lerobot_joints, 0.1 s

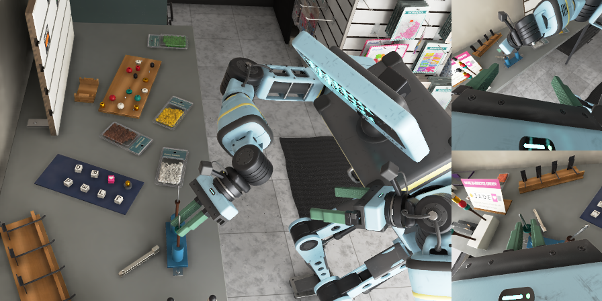R joints 140 5 -90 86 -131 72 76, 659 95 938, 80 21 -56, 25 -97 -1, 17. L joints 115 62 -15 141 103 -84 17, 377 191 1072, 60 -62 -50, -79 -53 -30, 110. Torso joints 232. Base. Camera 830 684 1832, -27 -64 -72, -95 28 11
{"right_j1.pos": 139.6, "right_j2.pos": 4.5, "right_j3.pos": -90.0, "right_j4.pos": 86.1, "right_j5.pos": -130.8, "right_j6.pos": 72.1, "right_j7.pos": 75.9, "right_grip.pos": 15, "left_j1.pos": 114.6, "left_j2.pos": 61.9, "left_j3.pos": -15.0, "left_j4.pos": 141.4, "left_j5.pos": 102.6, "left_j6.pos": -83.7, "left_j7.pos": 16.8, "left_grip.pos": 100, "t1.pos": 232.1, "forward.pos": 0.0, "left.pos": 0.0, "turn_left.pos": 0.0}

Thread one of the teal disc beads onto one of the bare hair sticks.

{"right_j1.pos": 139.2, "right_j2.pos": 4.4, "right_j3.pos": -90.2, "right_j4.pos": 85.8, "right_j5.pos": -130.0, "right_j6.pos": 72.2, "right_j7.pos": 75.4, "right_grip.pos": 25, "left_j1.pos": 114.8, "left_j2.pos": 61.9, "left_j3.pos": -15.0, "left_j4.pos": 141.4, "left_j5.pos": 102.8, "left_j6.pos": -83.8, "left_j7.pos": 17.0, "left_grip.pos": 100, "t1.pos": 231.7, "forward.pos": 0.1, "left.pos": -0.1, "turn_left.pos": 0.0}
